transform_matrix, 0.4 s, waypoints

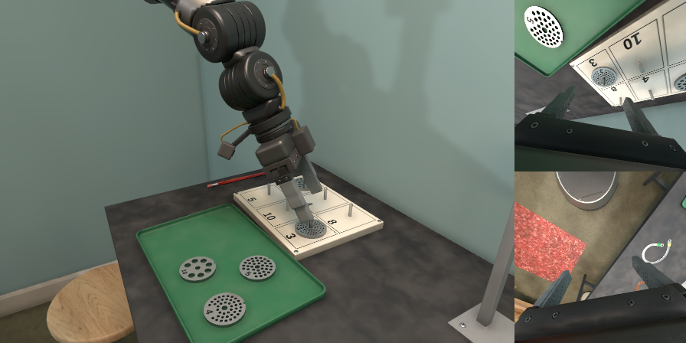R 488 3 219, 0 0 -100, 0 100 0, 110. L 495 563 75, 46 0 -89, 0 100 0, 86. Camera 569 62 356, -28 86 -42, 95 30 -3
right matrix: -1.000 0.000 -0.002 0.488 0.000 1.000 0.000 0.003 0.002 0.000 -1.000 0.219; gripper: 0.110
left matrix: -0.889 0.001 0.459 0.495 0.001 1.000 0.000 0.563 -0.459 0.001 -0.889 0.075; gripper: 0.086

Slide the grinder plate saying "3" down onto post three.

right matrix: -1.000 0.000 0.000 0.487 0.000 1.000 0.000 0.003 0.000 0.000 -1.000 0.219
left matrix: -0.890 0.001 0.457 0.452 0.002 1.000 0.002 0.534 -0.457 0.003 -0.890 0.138; gripper: 0.110
